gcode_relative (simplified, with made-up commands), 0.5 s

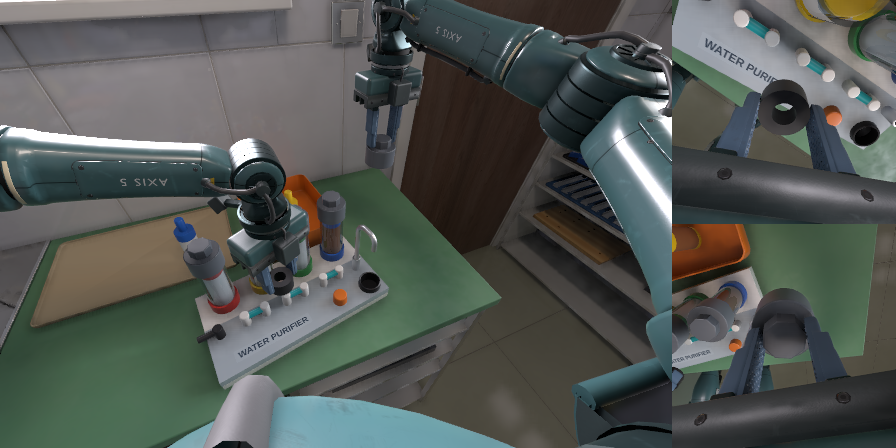R 601 -240 1100, 0 1 -100, 22 -97 -1, 36. L 417 -1 966, 1 0 -100, 59 -81 1, 42. Base. Camera 109 -21 1360, 71 -18 -68, -25 -97 0

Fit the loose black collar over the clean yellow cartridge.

T1 G91 G1 X0.0 Y0.0 Z0.0 A0.0 B0.0 C0.0 S26.5
T2 G91 G1 X75.0 Y33.6 Z63.0 A0.3 B0.0 C-13.5 S36.1
